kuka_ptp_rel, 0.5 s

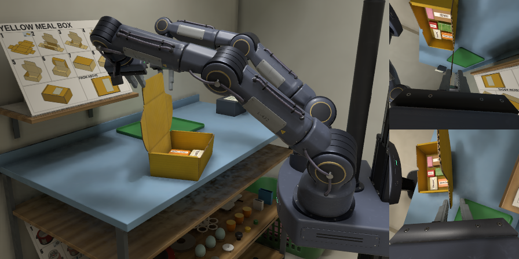R joints -6 50 -27 29 22 108 -95, 600 -226 1051, -9 37 -92, 100 0 -10, 26. L joints -9 53 4 27 24 100 108, 609 42 1118, -9 -72 -69, 99 -2 -10, 15. Torso joints 440. Base. Camera 217 1127 1346, 19 -93 -31, -98 -20 1

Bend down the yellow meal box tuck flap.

R: PTP_REL {A1 -0.23, A2 -0.35, A3 -0.06, A4 0.56, A5 -0.10, A6 -0.23, A7 -0.06}
L: PTP_REL {A1 1.90, A2 -22.32, A3 3.06, A4 41.62, A5 -0.01, A6 -41.25, A7 -29.18}
L: GRIP(14.9)
SET_base({forward 0.0, left 0.0, turn_left -0.04})
